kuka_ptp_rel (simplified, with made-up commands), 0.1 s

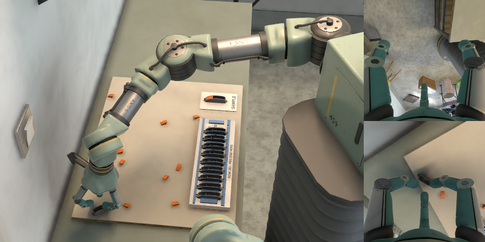R joints 84 22 -108 60 -115 78 9, 653 -201 874, 14 -6 -99, -98 -17 -13, 26, tips 0 -21 132, 18 10 132, -18 11 133. L joints 107 48 -97 93 -117 116 -84, 523 294 1105, 0 0 -100, 0 -100 0, 142, tips 0 82 147, 71 -41 147, -71 -41 147. Torso joints 419. Base. Camera 722 750 2113, -21 -67 -71, -95 31 -1

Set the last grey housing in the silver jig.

R: GRIP(26.4)
